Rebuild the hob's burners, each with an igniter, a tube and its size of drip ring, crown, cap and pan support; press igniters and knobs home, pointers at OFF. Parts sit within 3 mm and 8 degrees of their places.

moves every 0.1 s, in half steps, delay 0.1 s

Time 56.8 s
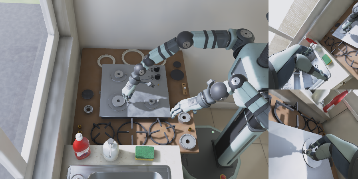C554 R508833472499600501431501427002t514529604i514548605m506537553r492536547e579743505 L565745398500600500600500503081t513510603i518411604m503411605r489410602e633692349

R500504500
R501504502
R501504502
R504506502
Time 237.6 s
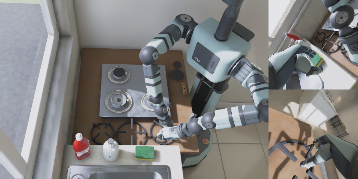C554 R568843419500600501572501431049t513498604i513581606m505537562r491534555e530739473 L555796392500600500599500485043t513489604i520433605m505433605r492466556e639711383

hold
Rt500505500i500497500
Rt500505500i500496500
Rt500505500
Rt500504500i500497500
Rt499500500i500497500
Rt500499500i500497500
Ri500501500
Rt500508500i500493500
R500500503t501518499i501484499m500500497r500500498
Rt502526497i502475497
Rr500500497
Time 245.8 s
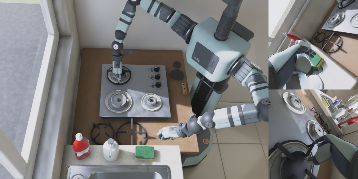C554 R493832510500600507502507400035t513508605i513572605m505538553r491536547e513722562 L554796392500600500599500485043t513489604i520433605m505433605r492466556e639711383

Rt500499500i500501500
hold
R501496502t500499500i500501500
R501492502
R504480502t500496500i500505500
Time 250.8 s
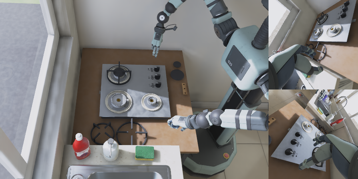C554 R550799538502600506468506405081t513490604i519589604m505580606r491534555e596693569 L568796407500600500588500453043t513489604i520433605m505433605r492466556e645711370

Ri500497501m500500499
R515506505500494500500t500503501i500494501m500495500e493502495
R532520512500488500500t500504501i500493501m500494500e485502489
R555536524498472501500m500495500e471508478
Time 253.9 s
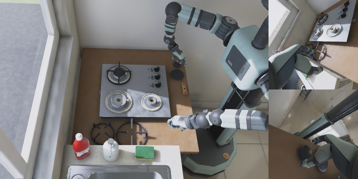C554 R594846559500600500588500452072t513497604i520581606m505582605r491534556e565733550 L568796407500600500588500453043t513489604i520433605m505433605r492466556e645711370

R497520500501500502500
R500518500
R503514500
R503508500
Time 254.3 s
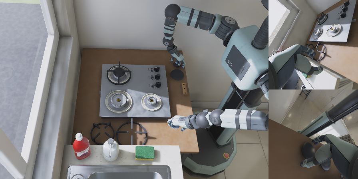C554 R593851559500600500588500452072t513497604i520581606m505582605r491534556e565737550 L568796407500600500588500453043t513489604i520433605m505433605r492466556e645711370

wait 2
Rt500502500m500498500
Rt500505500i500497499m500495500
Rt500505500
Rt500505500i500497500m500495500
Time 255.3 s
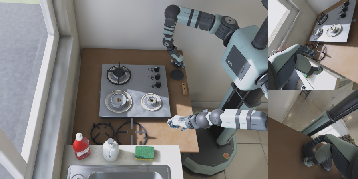C554 R593852559500600500588500452058t513505604i520574605m505576605r491534556e565738551 L568796407500600500588500453043t513489604i520433605m505433605r492466556e645711370

Rt500505500i500494500m500495500
Rt500499500i500499500m500495500
Rt499500500m501500500
Rt500507500i500497500m500498500r500500499
R503502500t501516499i499493500m500495499r500500497
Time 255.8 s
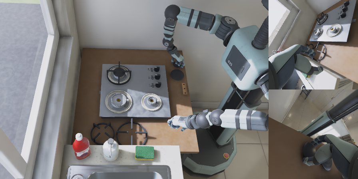C554 R593852559500600500588500452053t513506604i520571605m505571605r491534556e565738551 L568796407500600500588500453043t513489604i520433605m505433605r492466556e645711370

Rt502520498i499491500m500492499
R503500500
Ri499490499m500492499r500500498
Rr500500498
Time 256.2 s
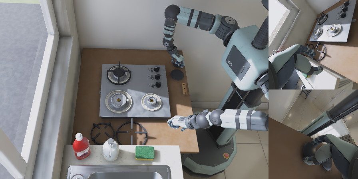C554 R593852559500600500588500452050t513509605i520570605m505571605r491534552e565738551 L568796407500600500588500453043t513489604i520433605m505433605r492466556e645711370

Rr500500498
Rm500492499r500500498
hold
Rr500501498
R502498499
R502488499
R503476500t501519498r500501498
R503458500
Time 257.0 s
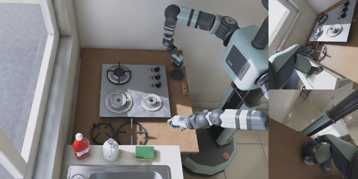C554 R593851559500600500588501452050t513508605i520570605m505570605r491535549e565737550 L568796407500600500588500453043t513489604i520433605m505433605r492466556e645711370

R500440497
R493418485500510500500
R484408469500520500500
R468426438500530500500
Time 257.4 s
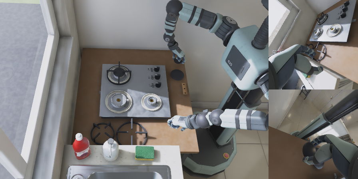C554 R593839558500600500587501450049t513509605i520570605m505571605r491536547e566725548 L568796407500600500588500453043t513489604i520433605m505433605r492466556e645711370

R453456411499538498500
R443478396499544498500
R441488393500548500500
R441492393500550500500
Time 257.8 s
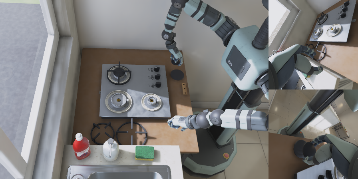C554 R583828541500600500570500429049t513509605i520570605m505571605r491536547e570712548 L568796407500600500588500453043t513489604i520433605m505433605r492466556e645711370

R443492393500552500500
R443490393500554500500
R443490393498554501500
R442490392498552501500
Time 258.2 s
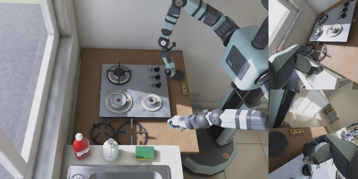C554 R570827518500600501539501408049t513509605i520570605m505571605r491536547e571711548 L568796407500600500588500453043t513489604i520433605m505433605r492466556e645711370

R443492393499550498500e488512473
R443492393499548498500e486514462
R445492395498544501500e486512449
R447492398498538501500e486512441
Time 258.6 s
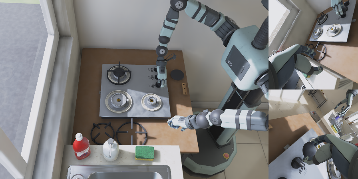C554 R557825495500600500502500400049t513509605i520570605m505571605r491536547e568713542 L568796407500600500588500453043t513489604i520433605m505433605r492466556e645711370

R452494407500532500500
R463500426500522500500
R477508451498512501500
R489510478
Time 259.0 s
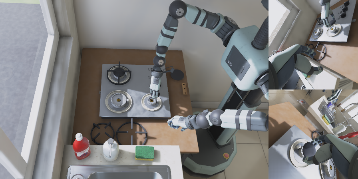C554 R547824475500600500479500402049t513509605i520570605m505571605r491536547e566716530 L568796407500600500588500453043t513489604i520433605m505433605r492466556e645711370

R496510495
R501508502500500500500
hold
R503500503
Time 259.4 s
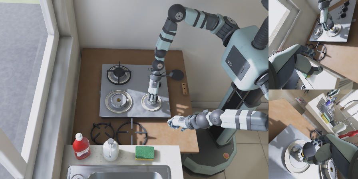C554 R545827472500600500477500403049t513509605i520570605m505571605r491536547e565718527 L568796407500600500588500453043t513489604i520433605m505433605r492466556e645711370

hold
hold
hold
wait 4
R498504504502500499500
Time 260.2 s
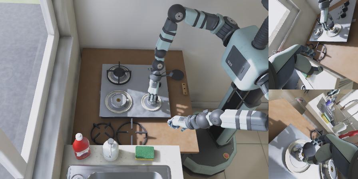C554 R545827472500600500477500403049t513509605i520570605m505571605r491536547e565719527 L568796407500600500588500453043t513489604i520433605m505433605r492466556e645711370

R494512505503500497500
R495518504
R498518501502500499500
R501514502
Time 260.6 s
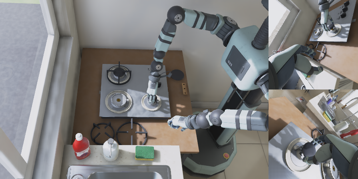C554 R544830473501600502477502403049t513509605i520570605m505571605r491536547e565721526 L568796407500600500588500453043t513489604i520433605m505433605r492466556e645711370

R501510502
hold
hold
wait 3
R503504500501500502500
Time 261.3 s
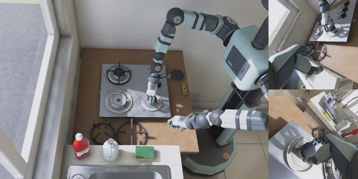C554 R544832473501600502477502403049t513509605i520570605m505571605r491536547e564723526 L568796407500600500588500453043t513489604i520433605m505433605r492466556e645711370

R503508500
R503510500
R500508500
R500504500
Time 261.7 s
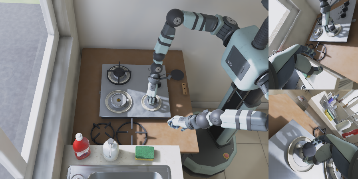C554 R544834473501600503477503403049t513509605i520570605m505571605r491536547e564724525 L568796407500600500588500453043t513489604i520433605m505433605r492466556e645711370

R501502502
hold
hold
R503502500t501514498i500493499m500494499
Rt500505500i500498500m500498500
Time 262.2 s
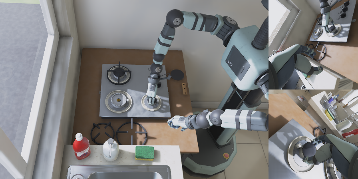C554 R543835473501600502477502403049t513509605i520570605m505571605r491536547e564725525 L568796407500600500588500453043t513489604i520433605m505433605r492466556e645711370

Rt500499500i500501500m500501500
R501500502
R501498502i500501500m500501500
R501494502t500499500i500501500m500501500
R501484502t500497500i500503500m500503500
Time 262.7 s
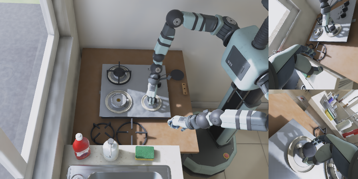C554 R544835473501600503477503403053t513506605i520572605m505572605r491536547e564725525 L568796407500600500588500453043t513489604i520433605m505433605r492466556e645711370

R501470502498504501500t500493500i500506500m500507500r500499502
R501460502498520501500t500494500m500506500r500499504
R500458503500540500500t500496500r500498505
R498458501500558500500m500501500r500499505
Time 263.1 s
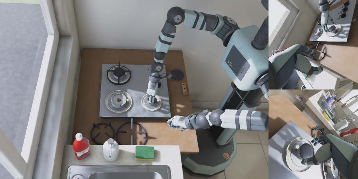C554 R543830473500600502471502404064t513501605i520577605m505578605r491535549e565720526 L568796407500600500588500453043t513489604i520433605m505433605r492466556e645711370

R497462503498568501500r500500504
R497462503498572501500
R497462503498568501500r500500502e515468474
R497462500498548501500
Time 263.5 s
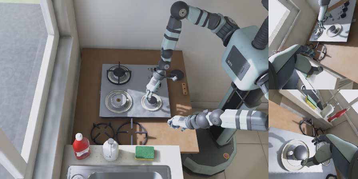C554 R542821473500600501430501428066t513500605i520578605m505579605r491534554e568712525 L568796407500600500588500453043t513489604i520433605m505433605r492466556e645711370

R498466501500528500500t500501500
R500480503500512500500
R503494503500504500500
hold
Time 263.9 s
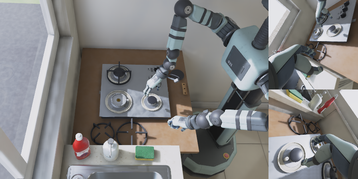C554 R542815473500600500415500447066t513500605i520578605m505579605r491534555e571706522 L569796407500600500588500453043t513489604i520433605m505433605r492466556e645711370

hold
hold
B502500494
B505500483
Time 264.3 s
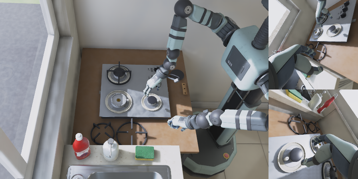C554 R542815473500600500415500448065t513501605i520578605m505579605r491534555e571706522 L568796407500600500588500453043t513489604i520433605m505433605r492466556e645711370

B509500469
B513500458
B516500448
B519500440
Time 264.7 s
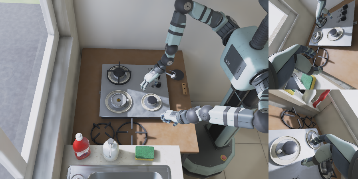C554 R537815484499600500410500456065t513501605i520578605m505579605r491534555e571706528 L557796416500600500583500444043t513489604i520433605m505433605r492466556e632711371

B521500431
B522500427
R503498503 B523499422
B524499421
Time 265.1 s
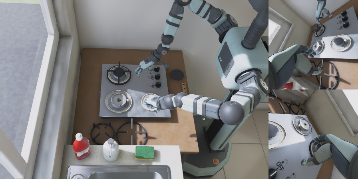C554 R531815509500600500403500476065t513501605i520578605m505579605r491534555e573706545 L536796438500600500570500428043t513489604i520433605m505433605r492466556e602711379

B523499425
B523499426
R503498500 B520499433
B518500439
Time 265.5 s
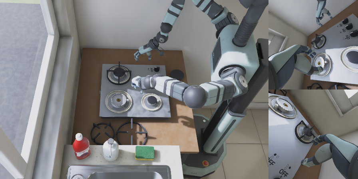C554 R530815538500600500400500498065t513501605i520578605m505579605r491534555e579706563 L519797467500600500552500415043t513489604i520433605m505433605r492466556e570711394

B516500448
B513500459
B509500471
B505500483
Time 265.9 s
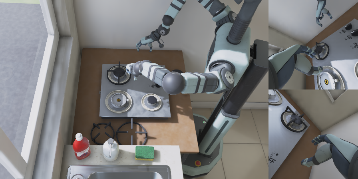C554 R533815556500600500401500513065t513501605i520578605m505579605r491534555e586706574 L513796487500600500539500408043t513489604i520433605m505433605r492466556e550711409

hold
hold
hold
hold
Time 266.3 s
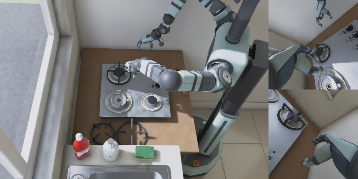C554 R534815558500600500401500514065t513501605i520578605m505579605r491534555e588706576 L512796490500600500537500407043t513489604i520433605m505433605r492466556e547711413

hold
hold
hold
hold
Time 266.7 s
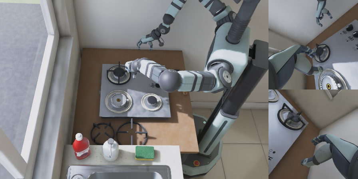C554 R534815558500600500401500514065t513501605i520578605m505579605r491534555e587706576 L512796490500600500537500407043t513489604i520433605m505433605r492466556e547711413

hold
hold
Li500499500
Lt500504501i499495501m500507498
Lt500511501i497487501m499519487
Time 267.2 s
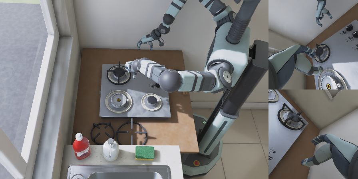C554 R534815558500600500401500514065t513501605i520578605m505579605r491534555e587706576 L512796490500600500537500407043t513489604i520433605m505433605r492466556e547711413

Lt500518500i495482499m499527471
Lt500518498i494483497m500523462
Lm501512473
hold
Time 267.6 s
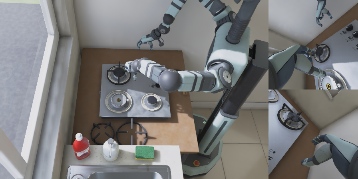C554 R534815558500600500401500514065t513501605i520578605m505579605r491534555e587706576 L512796490500600500537500407054t512505605i515416605m504460579r492466556e547711413

Li499499500m501501494
hold
Lm500500497
L499500496500498500500t500493502i500507502
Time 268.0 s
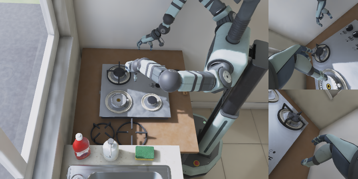C554 R534815558500600500401500514065t513501605i520578605m505579605r491534555e587706576 L512796490500600500537500407061t512510603i513411604m505463563r492466556e547711413

L490508479500492500500t500490501i500510501
L478518458500480500500t500491501i500510501
L463528432500462500500i500505500
L452534415500446500500t500497500i500503500
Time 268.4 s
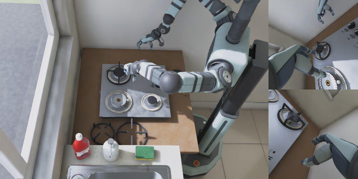C554 R534815558500600500401500514065t513501605i520578605m505579605r491534555e587706576 L509798486500600500544500410047t512502605i513421605m505463562r492466556e547712410

L447540406500432500500i500501500
L445540405498420501500t500499500
L448540408498416501500e495526491
L448538411498416501500e490526501
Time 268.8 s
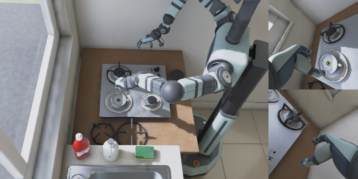C554 R534815557500600500401500514065t513501605i520578605m505579605r491534555e587706576 L498807466500600500581500441044t512499604i513423605m505463562r492466556e549717403

L450536414498416501500
L450534417498416501500
L450534417498418501500
L447536413498416501500
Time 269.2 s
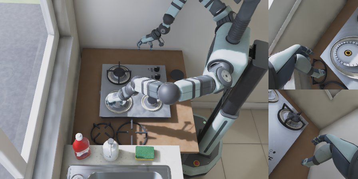C554 R534815557500600500401500514065t513501605i520578605m505579605r491534555e587706576 L487815447500600500600500499044t513499604i513423605m505463562r492466556e546722406

L446538409498418501500
L445540408500422500500
L449542412500432500500
L455544423498444501500
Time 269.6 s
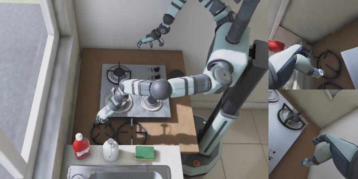C554 R534815558500600500401500514065t513501605i520578605m505579605r491534555e587706576 L475824427501600500583499556044t513499604i513423605m505463562r492466556e540730416

L470542447500462503500
L484536472500480503500
L494524487
L500514497
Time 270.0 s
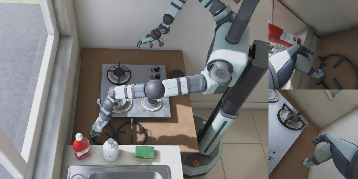C554 R534815557500600500401500514065t513501605i520578605m505579605r491534555e587706576 L467833415501600501562499579044t513499604i513423605m505463562r492466556e537744425

L503506500498500501500
hold
L503498500
hold
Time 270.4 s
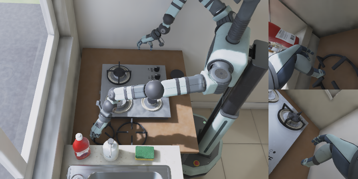C554 R534815557500600500401500514065t513501605i520578605m505579605r491534555e587706576 L467836414500600500561500579044t513499604i513423605m505463562r492466556e537747427

hold
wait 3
L506496500
hold
hold
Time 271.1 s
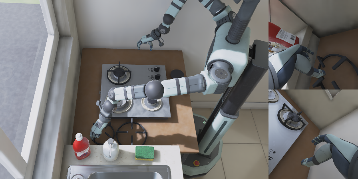C554 R534815558500600500401500514065t513501605i520578605m505579605r491534555e587706576 L467836414500600500561500579044t513499604i513423605m505463562r492466556e537747426

L503500500
L502512499
L500524497500498500500
L502530499
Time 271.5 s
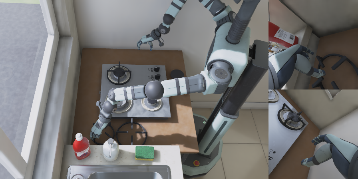C554 R534815558500600500401500514065t513501605i520578605m505579605r491534555e587706576 L467838414500600500561500579044t513499604i513423605m505463562r492466556e537748427

L503526500
L504514502
hold
hold
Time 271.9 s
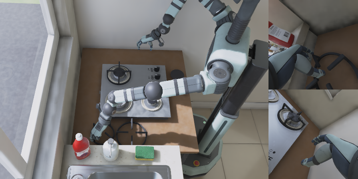C554 R534815558500600500401500514065t513501605i520578605m505579605r491534555e587706576 L467843414500600500561500580044t513499604i513423605m505463562r492466556e537753430

hold
Lt500497500i500504500
Lt500495500i500505500
Li500505500
Lt500496500i500505500
Lt500496500i500505500
Lt500496500i500505500
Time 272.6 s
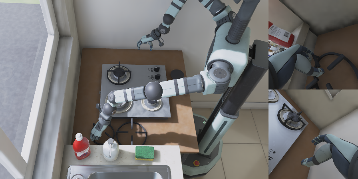C554 R534815558500600500401500514065t513501605i520578605m505579605r491534555e587706576 L467843414500600500561500580036t512494604i513429605m505463562r492466556e537753430

Lt500496500i499500500
Lt500496500i500499500
Lt500496500
Lt500496500
Li500505500
Lt501488499i501514499m500500498r500500498
Lt502480497i502521497m500500497
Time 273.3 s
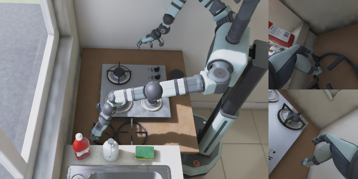C554 R534815558500600500401500514065t513501605i520578605m505579605r491534555e587706576 L467843414500600500561500580030t512489604i513430605m505463562r492466556e537753430

Lt502479496i502521496r500500497
Lt502477495i502522496m500500497
Lm500500497r500500498
Lr500500498
Lm500500497r500500498
hold
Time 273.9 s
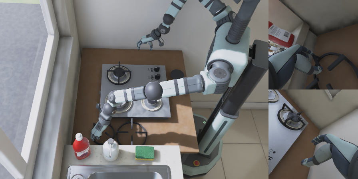C554 R534815558500600500401500514065t513501605i520578605m505579605r491534555e587706576 L467843414500600500561500580027t513488604i513432605m505463557r492466551e537753430

L504488499m500500498r500500498
L504474499m500500498r500500498
L503452500
L503430500
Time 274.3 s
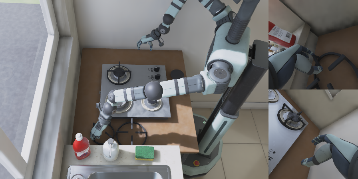C554 R534815557500600500401500514065t513501605i520578605m505579605r491534555e587706576 L467840414500600500561500579028t513488605i513432605m505463555r492466549e537751429

L509410516500510500500m500499498r500499499
L517400541502530499500e510414453
L528416570502548499500
L539450593502558499500
